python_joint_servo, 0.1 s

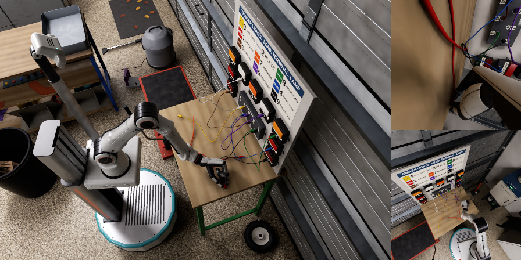R joints -5 40 125 53 -64 -63, 663 -108 16, 34 -80 -49, 92 39 0, 0, tips 21 52 176, 23 80 178, 9 63 91, -14 59 81, -31 59 73. Torso joints 578. Base. Camera 557 -707 1564, -2 53 -85, 100 -5 -5
arm.servo_j([-0.089, 0.702, 2.190, 0.928, -1.124, -1.091])
arm.gripper.move(0.000)
arm.move_thumb(0.021, 0.052, 0.176)
arm.move_index(0.023, 0.080, 0.178)
arm.move_middle(0.009, 0.063, 0.091)
arm.move_ring(-0.014, 0.059, 0.081)
arm.move_little(-0.031, 0.059, 0.073)
torso.move(0.578)
base.move(0.000, 0.000, 0.000)

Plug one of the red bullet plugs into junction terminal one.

arm.servo_j([-0.089, 0.696, 2.192, 0.928, -1.121, -1.094])
arm.move_thumb(0.024, 0.072, 0.169)
arm.move_index(0.026, 0.059, 0.170)
arm.move_middle(0.009, 0.064, 0.089)
arm.move_ring(-0.015, 0.060, 0.081)
arm.move_little(-0.031, 0.059, 0.072)
